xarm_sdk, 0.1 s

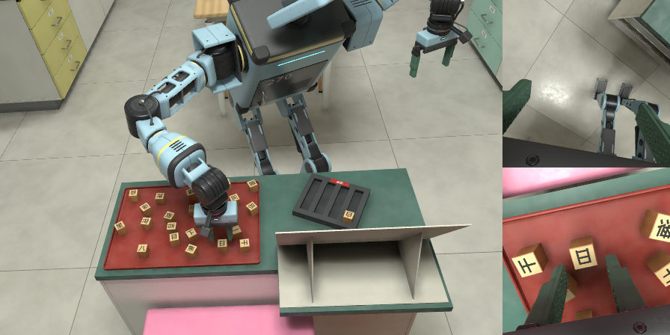R 549 -450 61, -1 0 -100, -37 -93 1, 40. L 413 312 282, 0 0 -100, 0 -100 0, 110. Base. Camera 1286 -592 1056, -67 23 -71, 40 91 -8
right.set_servo_cartesian([548.9, -450.1, 60.9, 179.6, 0.5, -21.8])
right.set_gripper_position(309)
left.set_servo_cartesian([413.2, 311.8, 281.5, -180.0, 0.0, 0.1])
left.set_gripper_position(850)
base.move(0.0, 0.0, 0.0)

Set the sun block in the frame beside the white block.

right.set_servo_cartesian([554.9, -451.0, 49.9, 179.6, 0.5, -21.7])
left.set_servo_cartesian([413.3, 311.8, 281.5, -180.0, 0.0, 0.1])
base.move(0.0, -0.2, 0.0)
